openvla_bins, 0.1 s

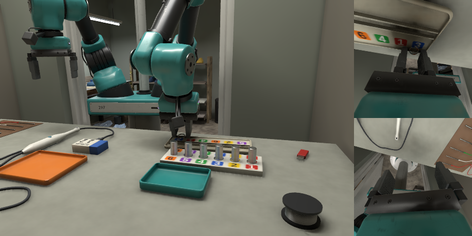R -356 -128 716, 2 97 25, -98 6 -17, 94. L 13 32 655, 9 83 55, -98 -3 22, 27. Camera 217, -2 -97 -25

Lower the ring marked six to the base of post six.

128 128 128 128 128 128 255 128 128 128 128 128 128 73
